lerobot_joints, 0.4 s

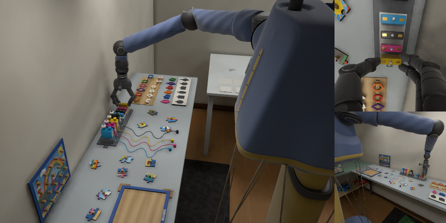R joints 76 54 -100 71 -66 -2 107, 804 -574 867, 2 -1 -100, 100 1 2, 47, tips 0 -35 176, 15 35 178, -15 34 178. Torso joints 874. Base. Camera 265 1012 1842, 14 -84 -53, -99 -17 1
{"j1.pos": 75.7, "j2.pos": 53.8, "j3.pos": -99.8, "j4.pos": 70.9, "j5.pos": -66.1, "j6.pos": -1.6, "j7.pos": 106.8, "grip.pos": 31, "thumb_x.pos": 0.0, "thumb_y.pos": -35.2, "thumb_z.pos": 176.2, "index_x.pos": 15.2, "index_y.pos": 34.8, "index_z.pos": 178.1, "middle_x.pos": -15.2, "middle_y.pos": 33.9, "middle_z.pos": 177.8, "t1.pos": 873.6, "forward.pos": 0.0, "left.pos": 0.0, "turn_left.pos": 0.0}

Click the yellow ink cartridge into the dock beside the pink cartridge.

{"j1.pos": 74.2, "j2.pos": 52.9, "j3.pos": -101.2, "j4.pos": 69.3, "j5.pos": -63.2, "j6.pos": -1.1, "j7.pos": 106.3, "grip.pos": 20, "thumb_x.pos": 0.0, "thumb_y.pos": -8.3, "thumb_z.pos": 167.2, "index_x.pos": 15.2, "index_y.pos": 13.1, "index_z.pos": 172.0, "middle_x.pos": -15.2, "middle_y.pos": 14.1, "middle_z.pos": 171.9, "t1.pos": 873.6, "forward.pos": 0.0, "left.pos": 0.0, "turn_left.pos": 0.0}
